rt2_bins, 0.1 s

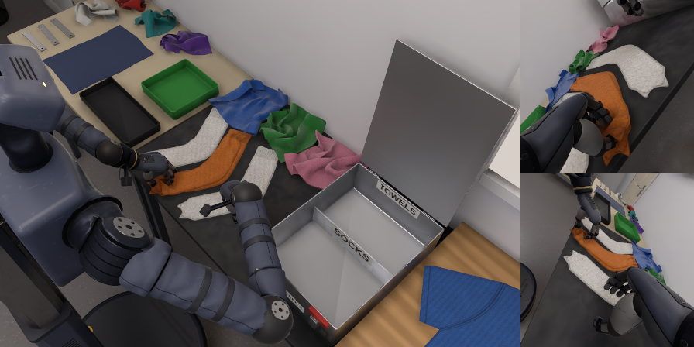R 423 -112 904, 0 0 -100, 36 93 0, 53, tips 15 13 124, 21 81 125, 4 81 125, -12 81 122, -27 82 109. L 363 165 817, 7 -2 -100, -93 36 -7, 23, tips 15 -29 124, 21 -67 125, 4 -67 125, -12 -63 122, -28 -65 109. Base. Camera -26 -738 2062, 41 46 -79, 73 -68 -1

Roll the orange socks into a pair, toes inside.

0 128 128 128 128 128 128 116 128 128 128 128 128 128 128 128 128 128 128 128 128 128 128 128 128 128 128 128 128 192 128 128 128 128 128 128 128 128 128 128 128 128 128 128 128 128 128 128
